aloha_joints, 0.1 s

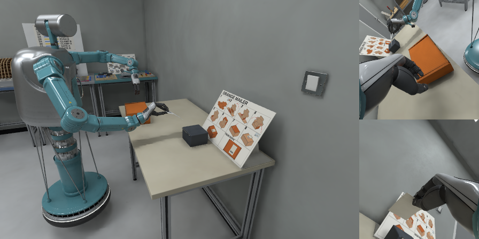R joints 32 49 -50 86 88 46 -37, 629 -330 952, 96 2 -29, 29 1 96, 0, tips 15 39 124, 20 49 125, 4 51 125. L joints 96 41 -97 87 108 -59 -42, 522 157 943, -2 13 -99, -14 98 13, 25, tips 15 -27 125, 21 -66 125, 4 -67 125. Torso joints 299. Base. Camera 342 -1381 1366, 31 87 -40, 94 -33 1
[1.681, 0.714, -1.691, 1.523, 1.893, -1.029, -0.731, 0.26, 0.015, -0.027, 0.125, 0.021, -0.066, 0.125, 0.004, -0.067, 0.125, 0.555, 0.849, -0.868, 1.501, 1.544, 0.803, -0.645, 0.00, 0.015, 0.039, 0.124, 0.020, 0.049, 0.125, 0.004, 0.051, 0.125, 0.299, 0.000, 0.000, 0.000]

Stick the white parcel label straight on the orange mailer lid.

[1.678, 0.713, -1.692, 1.521, 1.893, -1.027, -0.733, 0.26, 0.015, -0.027, 0.125, 0.021, -0.066, 0.126, 0.004, -0.067, 0.125, 0.475, 0.798, -0.854, 1.668, 1.639, 0.861, -0.891, 0.00, 0.016, 0.049, 0.121, 0.020, 0.047, 0.124, 0.004, 0.049, 0.123, 0.300, 0.000, 0.000, 0.000]
